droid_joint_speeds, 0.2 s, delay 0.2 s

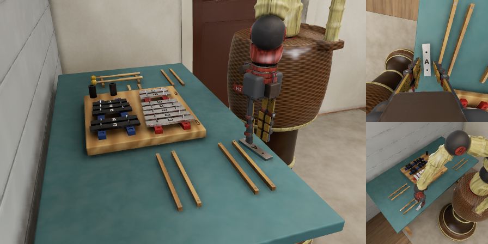R joints -40 18 44 96 0 22 -47, 397 310 52, 0 0 -100, 100 -4 0, 36. Torso joints 270. Base. Camera 968 864 488, -46 -76 -46, -85 52 -1

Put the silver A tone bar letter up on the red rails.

[0.00, 0.07, 0.03, -0.04, 0.00, -0.06, 0.00, 0.72, 0.000, 0.000, 0.000, 0.00]
